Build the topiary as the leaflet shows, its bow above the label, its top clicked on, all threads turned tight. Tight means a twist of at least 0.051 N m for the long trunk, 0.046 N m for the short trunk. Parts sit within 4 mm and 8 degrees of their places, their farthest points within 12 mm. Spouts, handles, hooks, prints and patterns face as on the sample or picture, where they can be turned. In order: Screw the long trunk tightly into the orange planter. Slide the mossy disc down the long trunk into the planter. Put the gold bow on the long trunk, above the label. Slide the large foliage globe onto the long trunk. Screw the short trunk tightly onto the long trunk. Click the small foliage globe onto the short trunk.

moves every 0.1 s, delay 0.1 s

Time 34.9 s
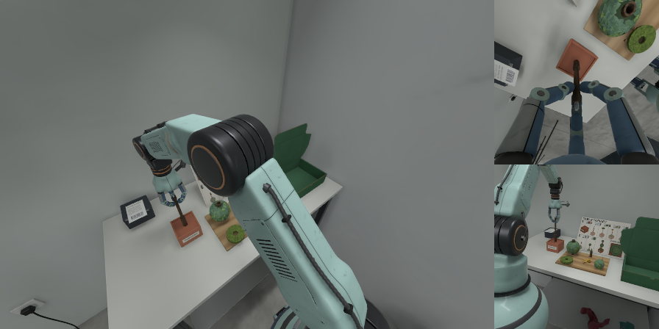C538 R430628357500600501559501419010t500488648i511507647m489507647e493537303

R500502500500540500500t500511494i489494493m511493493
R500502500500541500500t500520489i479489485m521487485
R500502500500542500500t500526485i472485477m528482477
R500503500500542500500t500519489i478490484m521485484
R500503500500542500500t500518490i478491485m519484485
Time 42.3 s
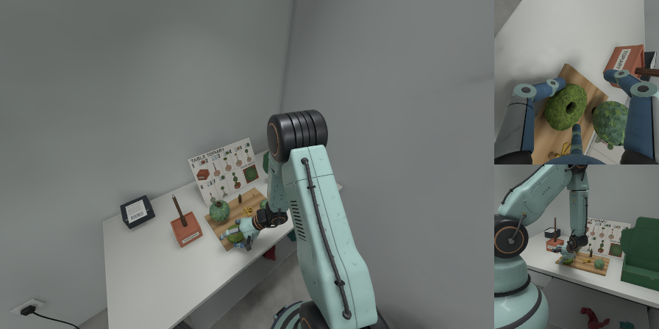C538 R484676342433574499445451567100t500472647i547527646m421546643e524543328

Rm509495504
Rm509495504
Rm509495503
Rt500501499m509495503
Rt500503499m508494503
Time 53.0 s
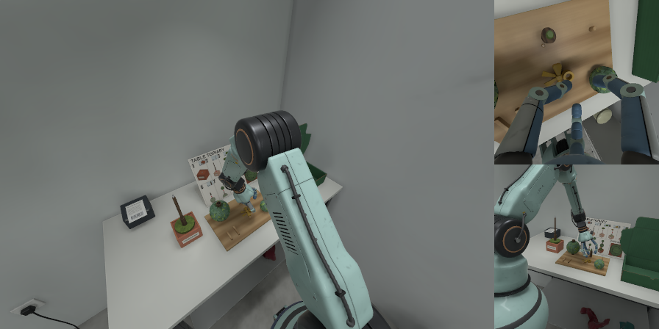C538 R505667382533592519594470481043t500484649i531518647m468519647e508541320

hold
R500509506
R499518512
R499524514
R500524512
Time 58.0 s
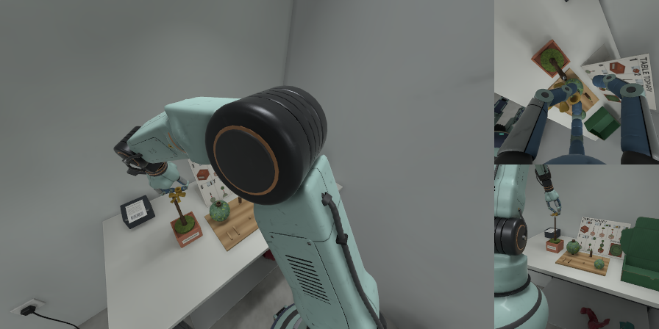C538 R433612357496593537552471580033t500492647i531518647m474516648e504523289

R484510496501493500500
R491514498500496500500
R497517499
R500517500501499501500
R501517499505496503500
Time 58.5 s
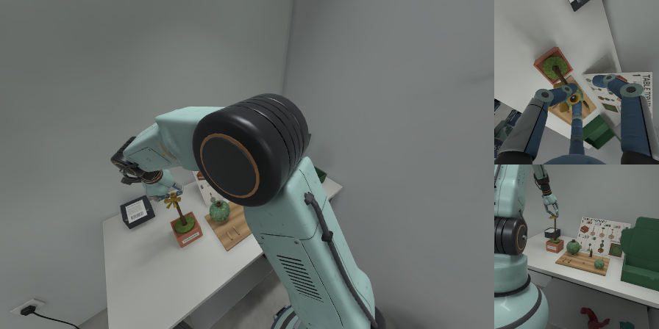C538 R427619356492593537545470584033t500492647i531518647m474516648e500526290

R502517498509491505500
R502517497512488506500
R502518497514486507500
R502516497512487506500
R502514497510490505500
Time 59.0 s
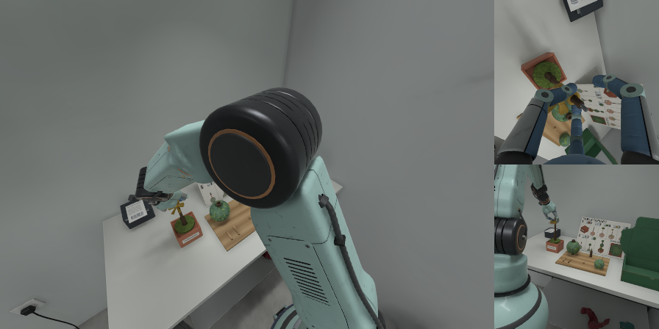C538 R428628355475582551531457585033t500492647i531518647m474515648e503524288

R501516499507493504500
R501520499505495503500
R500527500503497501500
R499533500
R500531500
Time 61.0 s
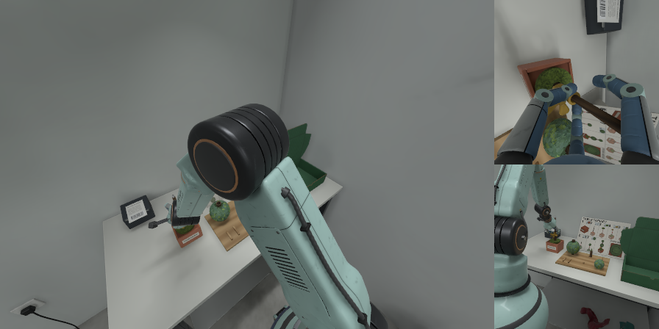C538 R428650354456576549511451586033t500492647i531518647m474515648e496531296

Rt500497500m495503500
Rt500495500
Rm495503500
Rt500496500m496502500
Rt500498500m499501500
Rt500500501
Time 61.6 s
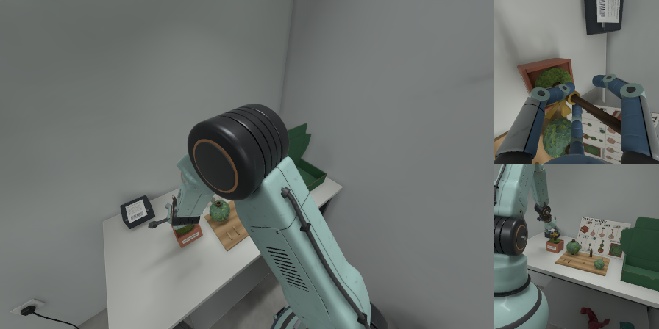C538 R427650354456576549511451586040t500488647i531518647m469518648e496531296

Rt500504501
Rm501499500
Rt500505500
Rt500504499
hold
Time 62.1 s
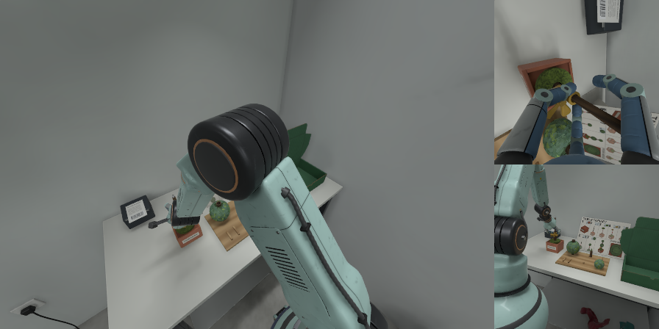C538 R428650354456576549511451586038t500491648i531518647m469518648e496531296

Rt500501498
Rt500498499
Rt500495499
R500499501t500495500
Rt500496500
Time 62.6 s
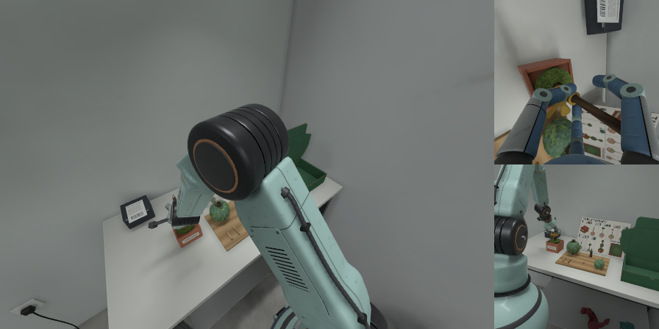C538 R427650354456576549511451586038t500490647i531518647m470518648e496531296

Rt500499501
Rt500502501m499500500
Rt500503500
Rm499501499
Rm499501499
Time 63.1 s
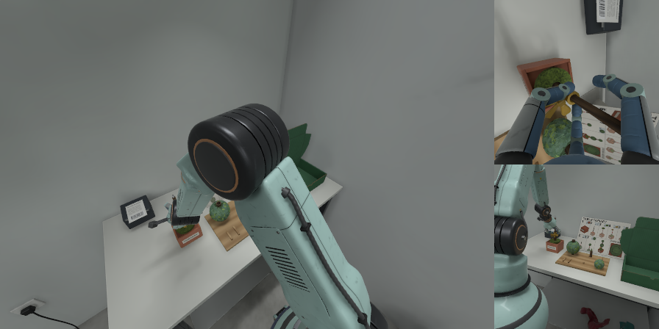C538 R427649354456576549511451586040t500489648i531518647m469518648e496530296

hold
R499500500500501501500
R499500500500504501500
R499501500500507500500
R498501500500510500500
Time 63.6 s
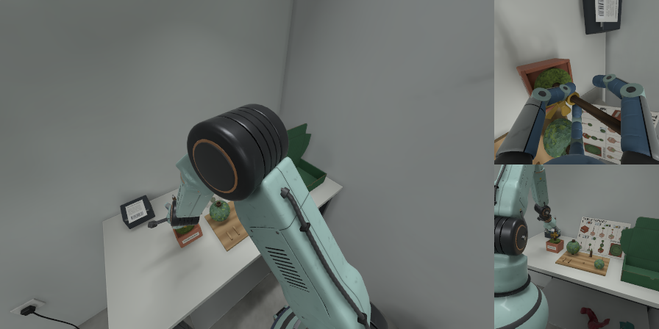C538 R427650354457575550514451586040t500490647i531518647m468519647e496531295

R498501500500510500500
R498500501500507500500
R499499501500504500500
R499497502500502500500m499500499
R500489501
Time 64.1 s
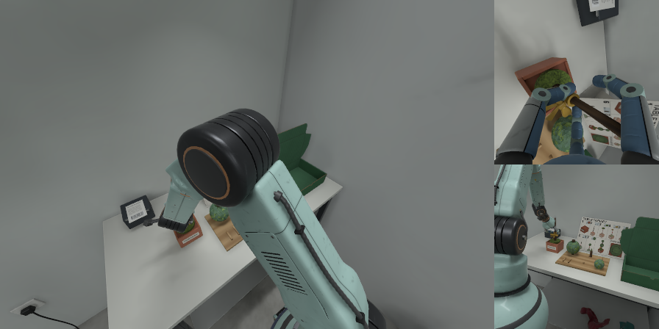C538 R427650355465575555526451583040t500490647i531518647m468519647e493532294

R501479498
R507471490
R513467480
R515468477
R514472480
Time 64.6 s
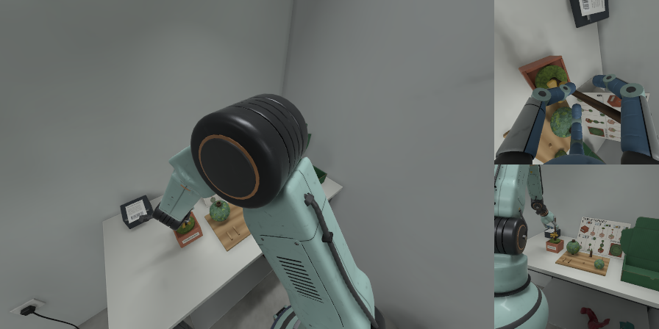C538 R430638350465575556526451583040t500490647i531518647m467519646e502524288

R511478484
R507486489
R504493494
hold
R500500500
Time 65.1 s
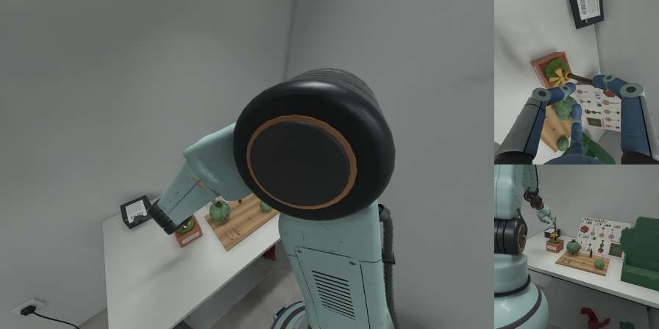C538 R435627343465575556526451583040t500490647i531518647m467519646e512518281

hold
hold
R498504504500498500500
R496511509500495500500
R493519514500494500500
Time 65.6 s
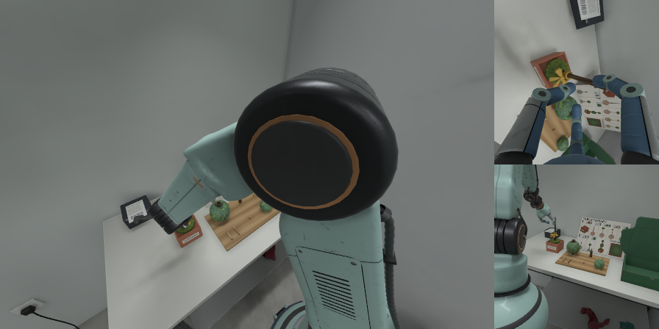C538 R434628343465575555525451583040t500490647i531518647m467519646e511518282

R489524518500495500500
R487526519500497500500
R486527518
R489524514
R493521509
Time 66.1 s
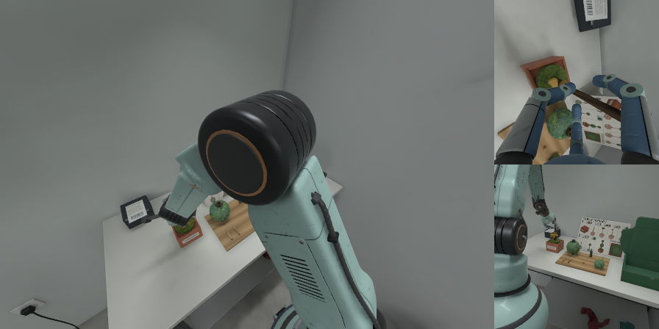C538 R429641352461576552519451585040t500490647i531518647m467519646e501526291

R497518504
R499515501501502500500
R500510499500505500500
R500504499500508500500
R500501500500508500500
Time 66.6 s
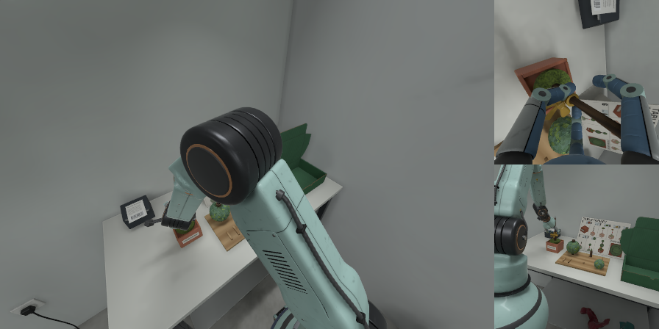C538 R427650355463575554522451584040t500490647i531518647m467519646e494532295

R499500501500505500500
R499493501500502500500
R500484501
R504474493
R510466483
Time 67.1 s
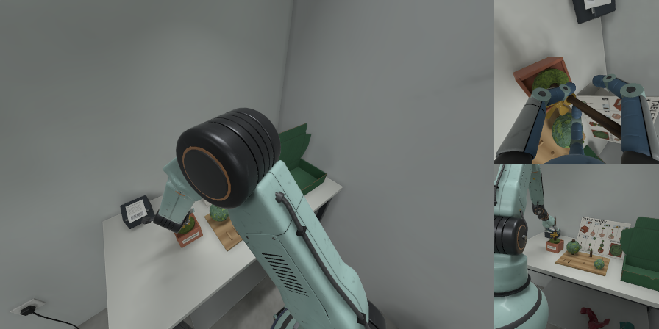C538 R427647355467575557529451582040t500490647i531518647m467519646e494531293

R514464477
R515466476
R512474480
R508483487
R505491493
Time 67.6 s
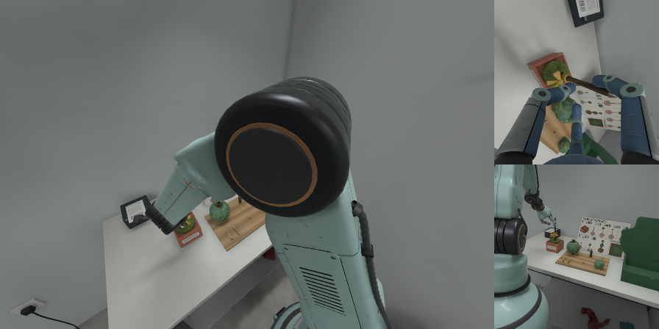C538 R433629345467575557529451582040t500490647i531518647m467519646e508520283

R502497498
hold
hold
R502500500500501500500t500498500i497498500m503498500
R513501497499504501500t500476499i501500500m501499500
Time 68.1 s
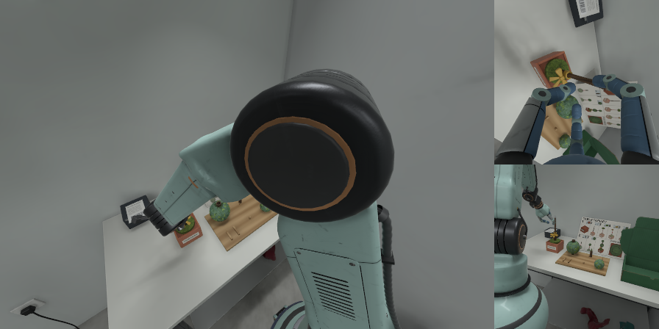C538 R434627343467576557529451582040t500490647i531518647m467519646e511518281

R525504495497508503500t500462499i511506500m491505500
R537512499495514504500t500456499i522513500m479512500
R543521508494520504500t500464499i525514500m475514500
R540529519494523503500
R534534528495525503500t500490500
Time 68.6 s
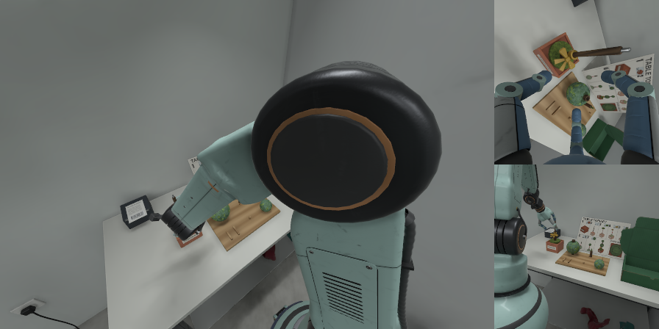C538 R449632343475577558548458577095t500444647i548528647m452527647e515517280

R528536533496524503500
R522534534497522503500i501501500m499501500
R517529530498518503500
R514524524499514503500
R510516517500510502500
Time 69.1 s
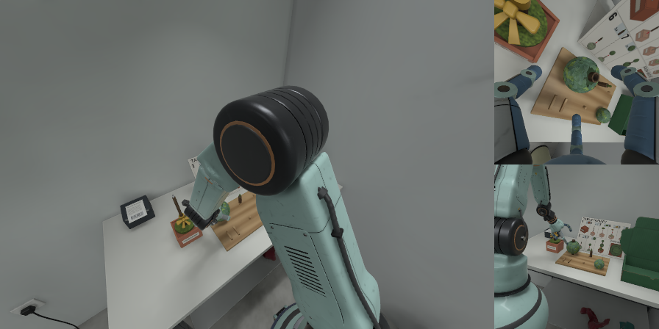C538 R465650359494581559578467553116t500434647i557533647m443533647e505525293

R506510510500506501500
R503505505500503501500
hold
hold
hold
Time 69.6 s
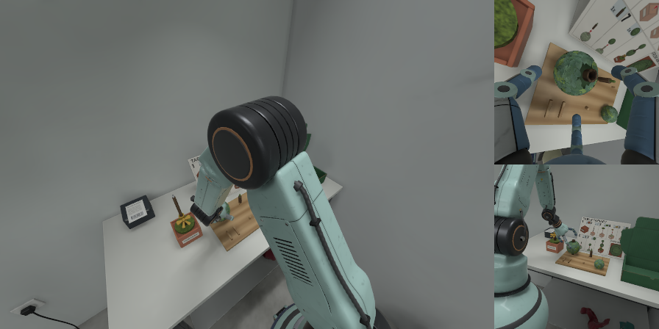C538 R468655364498581559584470545116t500434647i557533647m443533647e502529299

hold
hold
R499500499
hold
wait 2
R500509506t500506500i496498500m504498500
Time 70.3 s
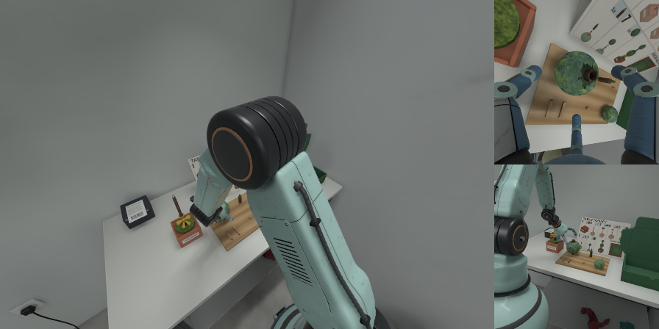C538 R468655364498581559584469545116t500434647i557533647m443533647e502529298

R499519513
R498527520i496498500m504498500
R498530522i496498500m504497500
R499525518i496498500m504497500
R500516512t500496500i496498500m504497500
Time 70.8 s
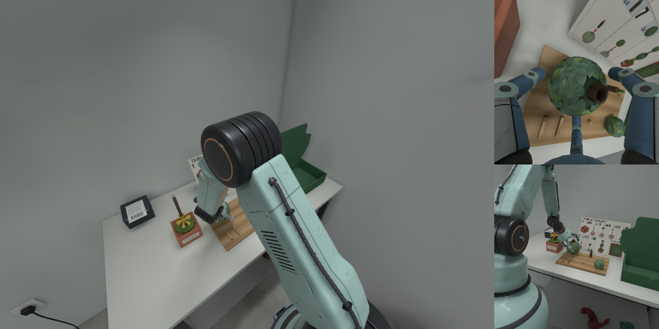C538 R467667372498581559584469545105t500440647i552530647m448530647e496537307

R500508506i496497500m505498500
Ri496497500m505498500
Ri496497500m505498500
Ri496498500m504497500
Ri496498500m504497500
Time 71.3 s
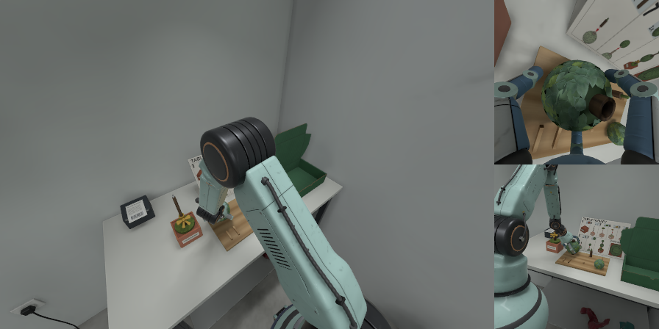C538 R467670375498581559584470545098t500436647i547527647m454527647e494541311

Ri496498500m504497500
Ri496498500m501500500
Rt500508500i496498500m504498500
Rt500512500i492495499m509495499
Rt500514500i488493499m513493499
hold
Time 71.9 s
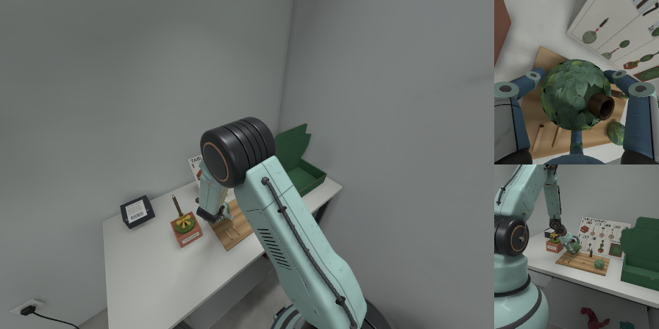C538 R467670375498581559584470545090t500442647i544525647m456525647e494541310

Ri488495499
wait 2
R500498500
R500488500
R499476500
R495461496501498498500
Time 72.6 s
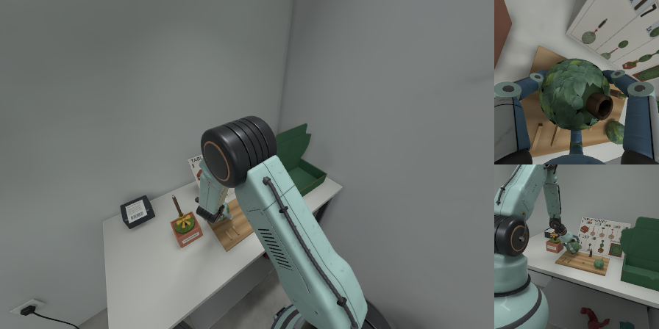C538 R467668375498581559584470545085t500446647i543523647m457523647e496539309

R490449492502496497500
R484443488502494497500
R480442485502493497500
R479442484501493498500
R479442484500493499500
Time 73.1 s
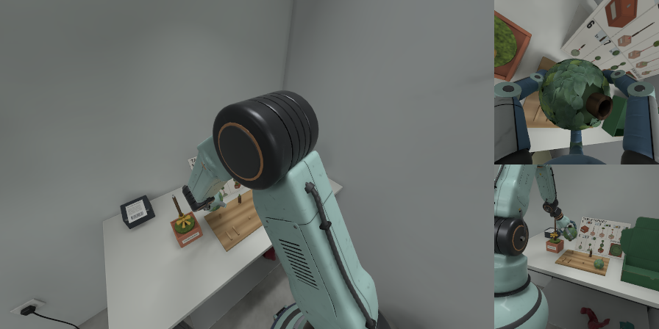C538 R461641370497579561579464550085t500446647i543523647m457523647e505525294

R480442485499492500500
R480443485498491501500
R483451487497492502500
R486460489497493502500
R490471493498495502500
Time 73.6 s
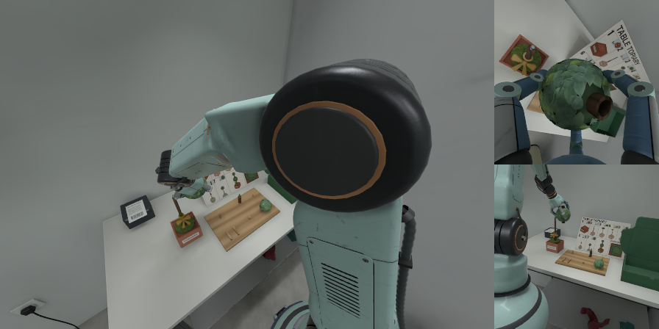C538 R450611362487581558571466562085t500446647i543523647m457523647e518516281

R493482496499497502500
R496492498
R499498499500499500500
hold
Ri489496499m512496499
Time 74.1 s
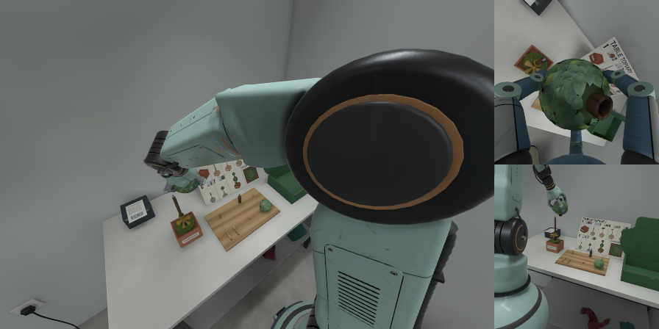C538 R446602359482581555568469567085t500446647i543523647m457523647e522515278

hold
hold
R489500498
R478500495
R470501493
R468502493499500501500
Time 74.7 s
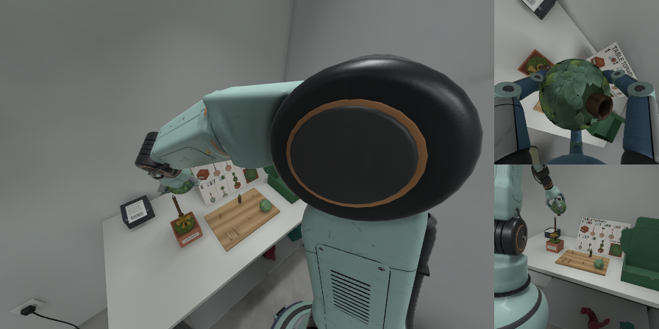C538 R440603358483582555568469567085t500446647i543523647m457523647e519516279

R476508495
R487515497
R495519499
R499523499
R500530500
